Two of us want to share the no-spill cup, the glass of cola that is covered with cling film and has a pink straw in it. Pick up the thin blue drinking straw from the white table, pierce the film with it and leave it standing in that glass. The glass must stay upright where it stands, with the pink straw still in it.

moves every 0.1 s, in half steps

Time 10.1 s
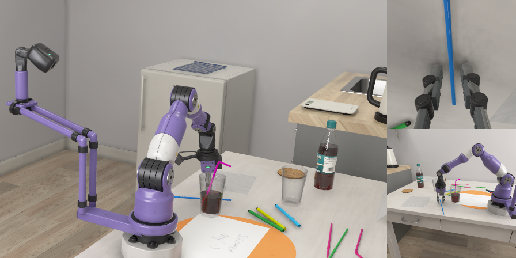C516 R523663657514599500498500600020

R460492499501500450500
R458494499501500448500
R458494497501500450500
R462496497501500456500
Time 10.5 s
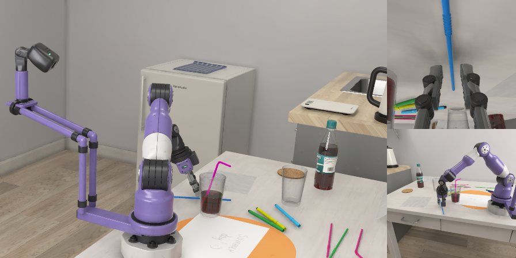C516 R514661657550586501498500600020

R470500500500500464500
R476500500500500470500
R484500500500500480500
R494500500
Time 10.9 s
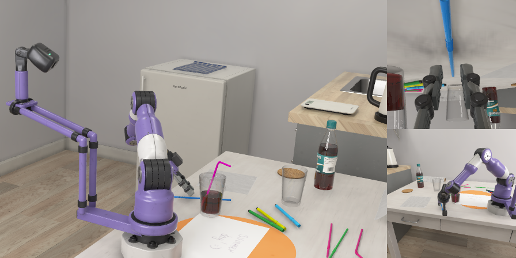C516 R508661657569573502498499600020

hold
hold
R496508500498502500500
R492516502
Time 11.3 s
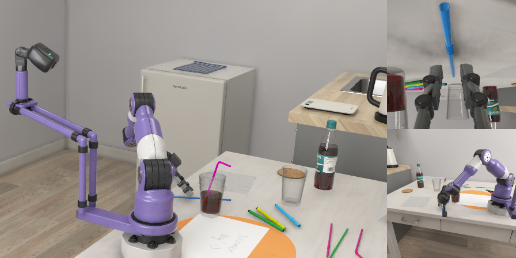C516 R508662657569572501499500600020

R496518502
R500516502
hold
hold
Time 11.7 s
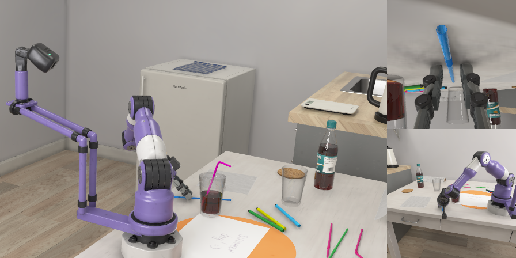C516 R508665657569572501499500600020

R498502500500500500490
R498502500500500500490
R500502500500500500490
hold
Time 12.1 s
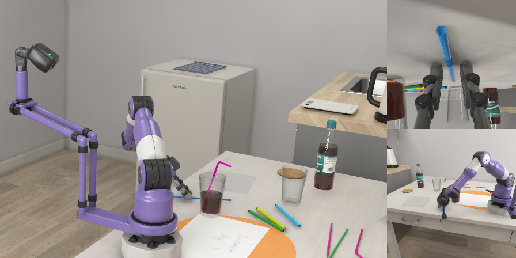C516 R507665657570572501499500600015

hold
R500502498500500502490
hold
hold
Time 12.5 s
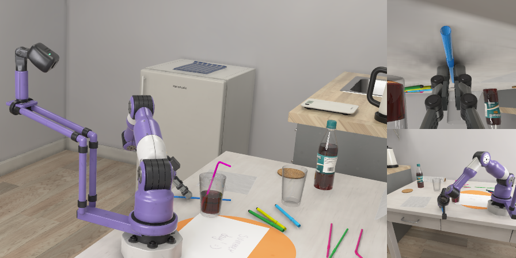C516 R507665657569572501499500600004

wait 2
R506488500508506500500
R512472498516516498500
R516458498524522498500
R518450498530526498500
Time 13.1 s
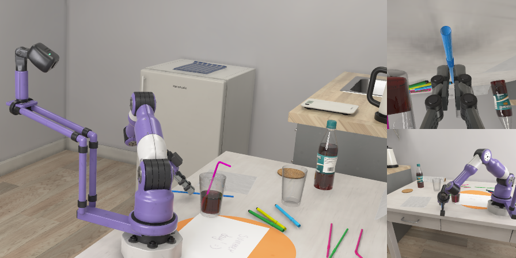C516 R510659657570572502509489599004

R520442498536532498500
R520438498540536501500
R520436496542536501500
R518436498544536501500
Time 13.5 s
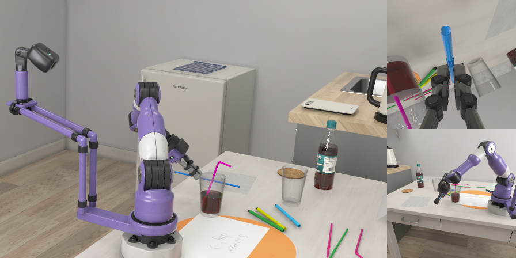C516 R513648656570571505530464588004

R516438498544534501500
R514438496546534503500
R512440496546534505500
R512442496546534505500
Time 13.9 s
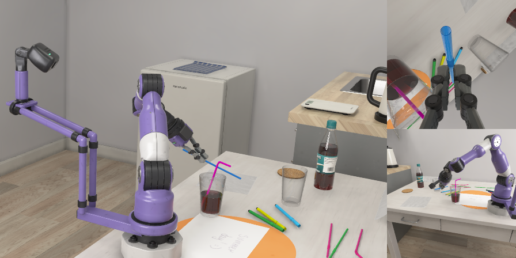C516 R517632655571570512553437556004

R510442496546534505500
R508442494546532507500
R506444492546532509500
R506448490546532509500
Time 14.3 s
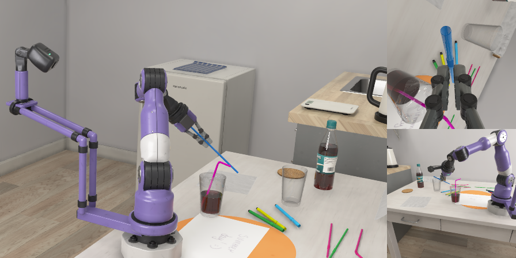C516 R519619654571568518567427516004

R504450490546532511500
R502452488544532511500
R502456484544534513500
R502458482544534515500
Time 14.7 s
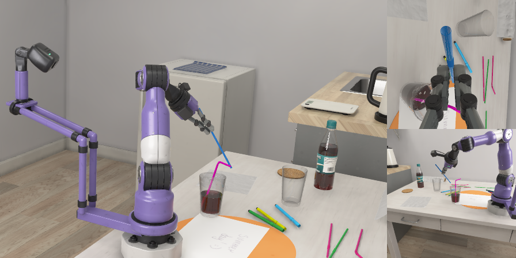C516 R519609651570567524571435474004

R500462480544534515500
R500466478544534515500
R500472474542534517500
R498478470540534517500
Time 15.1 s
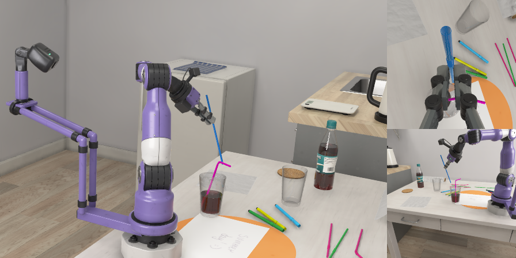C516 R520601646569566529566459437004

R496486468538536519500
R496492464536538518500
R498500464532536516500
R498506464526532514500
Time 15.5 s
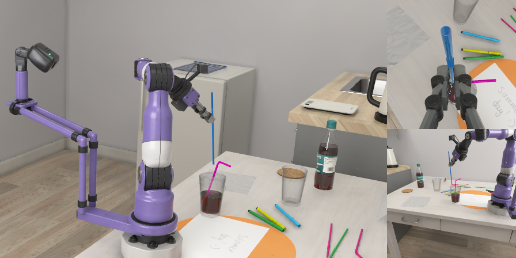C516 R519599638568567529549487414004

R498510468520526512500
R500510474514520510500
R500506484506512506500
hold
